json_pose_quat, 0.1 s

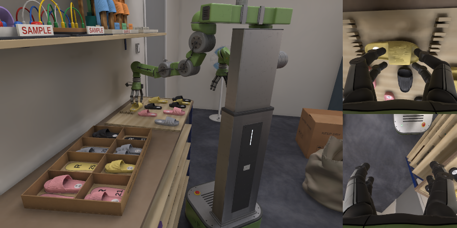R 356 -156 163, 0 0 -100, 0 100 0, 126, tips 18 -74 147, 18 74 147, -18 74 147, -18 -74 147. L 565 450 60, -9 6 -99, 79 -60 -11, 60, tips 19 38 146, 18 -38 146, -18 -38 146, -18 38 146. Base. Camera -1012 861 575, 85 -38 -36, -40 -92 1
{"right": {"position": [0.356, -0.156, 0.163], "rotation": [0.001, 0.000, -1.000, 0.000], "gripper": 0.126, "thumb": [0.018, -0.074, 0.147], "index": [0.018, 0.074, 0.147], "middle": [-0.018, 0.074, 0.147], "ring": [-0.018, -0.074, 0.147]}, "left": {"position": [0.565, 0.450, 0.060], "rotation": [0.047, -0.895, -0.444, 0.026], "gripper": 0.060, "thumb": [0.019, 0.038, 0.146], "index": [0.018, -0.038, 0.146], "middle": [-0.018, -0.038, 0.146], "ring": [-0.018, 0.038, 0.146]}, "base": [0.000, 0.000, 0.000]}

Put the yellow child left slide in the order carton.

{"right": {"position": [0.356, -0.155, 0.163]}, "left": {"position": [0.565, 0.451, 0.051], "rotation": [0.047, -0.895, -0.443, 0.025], "index": [0.018, -0.038, 0.147], "ring": [-0.018, 0.039, 0.146]}}
